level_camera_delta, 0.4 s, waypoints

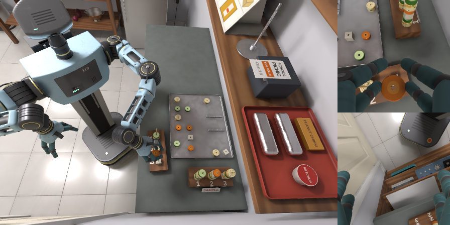R -400 754 261, 0 100 0, 41 0 91, 112, tips 19 -66 131, 19 66 131, -19 66 131, -19 -66 131. L 17 818 233, 64 77 -8, -12 0 -99, 16, tips 19 16 130, 19 -16 130, -19 -24 131, -19 24 131. Base. Camera 1027, 7 87 48, 100 -8 0

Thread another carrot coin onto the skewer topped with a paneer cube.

R501500500500500500500i500500500m500500500r500500500 L520511500500500500499i500500500m500507498r500493498 B500500500
